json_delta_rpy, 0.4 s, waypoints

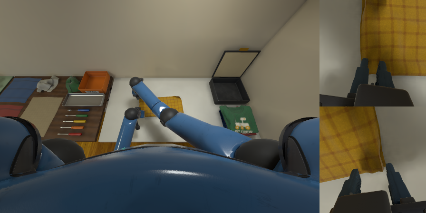R 558 153 45, 13 0 -99, 0 100 0, 46. L 416 147 45, 41 -4 -91, -8 -100 1, 18. Base. Head 0 63. Camera 94 0 796, 46 0 -89, 0 -100 0

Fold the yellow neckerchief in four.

{"right": {"position": {"x": -0.6, "y": -1.7, "z": 22.3}, "rotation": {"roll": 0.0, "pitch": 0.1, "yaw": 0.0}, "grip": 0.54}, "left": {"position": {"x": -3.3, "y": 2.5, "z": 20.4}, "rotation": {"roll": 0.5, "pitch": 1.8, "yaw": 3.8}, "grip": 0.22}}
